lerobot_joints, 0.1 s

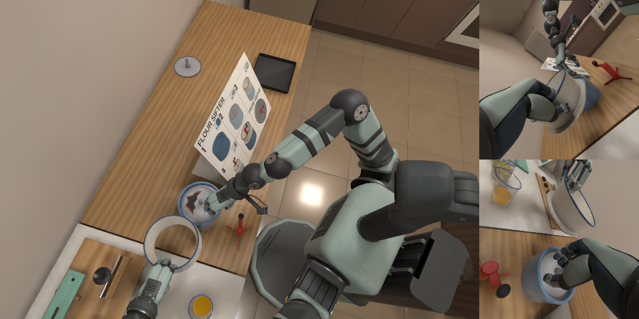R joints 139 -4 67 98 30 -13 -29, 407 175 155, 1 2 -100, 53 85 2, 31, tips 13 17 105, 18 61 106, 4 61 105, -10 62 102. L joints 169 45 -38 87 -73 -63 -51, 398 387 201, 14 -34 -93, -34 87 -36, 0, tips 14 -35 104, 17 -45 106, 2 -42 103, -10 -42 101. Torso joints 679. Base. Camera 275 319 957, 21 -36 -91, -79 -61 5
{"right_j1.pos": 139.2, "right_j2.pos": -3.7, "right_j3.pos": 67.1, "right_j4.pos": 98.3, "right_j5.pos": 30.1, "right_j6.pos": -12.7, "right_j7.pos": -29.1, "right_grip.pos": 39, "right_thumb_x.pos": 12.8, "right_thumb_y.pos": 17.2, "right_thumb_z.pos": 104.7, "right_index_x.pos": 17.8, "right_index_y.pos": 61.0, "right_index_z.pos": 105.6, "right_middle_x.pos": 3.6, "right_middle_y.pos": 61.0, "right_middle_z.pos": 105.5, "right_ring_x.pos": -10.4, "right_ring_y.pos": 62.1, "right_ring_z.pos": 102.4, "left_j1.pos": 168.6, "left_j2.pos": 45.3, "left_j3.pos": -38.5, "left_j4.pos": 87.3, "left_j5.pos": -72.7, "left_j6.pos": -62.6, "left_j7.pos": -50.9, "left_grip.pos": 0, "left_thumb_x.pos": 14.1, "left_thumb_y.pos": -34.8, "left_thumb_z.pos": 103.8, "left_index_x.pos": 17.5, "left_index_y.pos": -45.0, "left_index_z.pos": 105.6, "left_middle_x.pos": 2.2, "left_middle_y.pos": -42.0, "left_middle_z.pos": 103.3, "left_ring_x.pos": -10.4, "left_ring_y.pos": -41.6, "left_ring_z.pos": 101.4, "t1.pos": 679.0, "forward.pos": 0.0, "left.pos": 0.0, "turn_left.pos": 0.0}

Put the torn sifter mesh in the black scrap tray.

{"right_j1.pos": 136.9, "right_j2.pos": -6.9, "right_j3.pos": 63.6, "right_j4.pos": 87.7, "right_j5.pos": 30.0, "right_j6.pos": -16.8, "right_j7.pos": -31.6, "right_grip.pos": 39, "right_thumb_x.pos": 12.6, "right_thumb_y.pos": 17.9, "right_thumb_z.pos": 105.0, "right_index_x.pos": 17.8, "right_index_y.pos": 61.0, "right_index_z.pos": 105.6, "right_middle_x.pos": 3.6, "right_middle_y.pos": 61.0, "right_middle_z.pos": 105.0, "right_ring_x.pos": -10.4, "right_ring_y.pos": 62.4, "right_ring_z.pos": 102.4, "left_j1.pos": 168.7, "left_j2.pos": 45.2, "left_j3.pos": -38.5, "left_j4.pos": 87.4, "left_j5.pos": -72.8, "left_j6.pos": -62.6, "left_j7.pos": -50.9, "left_grip.pos": 0, "left_thumb_x.pos": 14.8, "left_thumb_y.pos": -67.7, "left_thumb_z.pos": 83.3, "left_index_x.pos": 15.5, "left_index_y.pos": -21.0, "left_index_z.pos": 92.6, "left_middle_x.pos": 3.7, "left_middle_y.pos": -34.3, "left_middle_z.pos": 99.3, "left_ring_x.pos": -9.7, "left_ring_y.pos": -36.9, "left_ring_z.pos": 98.9, "t1.pos": 679.0, "forward.pos": 0.0, "left.pos": 0.0, "turn_left.pos": 0.0}
